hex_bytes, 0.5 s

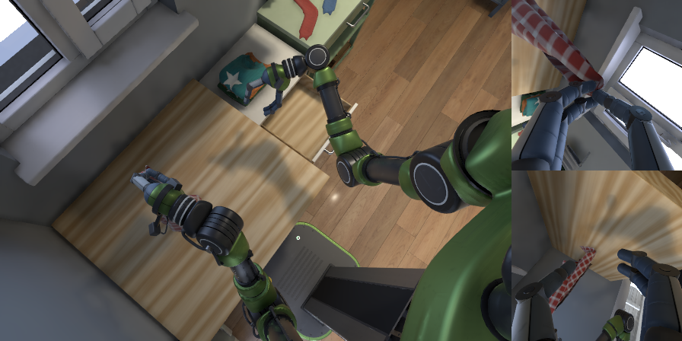R 33 937 504, -51 74 -44, 86 48 -19, 60, tips 0 -39 145, 12 38 146, -12 38 146. L -231 708 194, -59 57 57, -67 -74 5, 0, tips 0 2 140, 12 -10 145, -12 -2 143. Base. Camera 1918, 3 96 28, 100 -3 0

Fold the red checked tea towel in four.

75883B83788F82A696A048008328028007EB8008007D28037EC84D7E67CE7D775EFFF800800800800800800800800800800800800
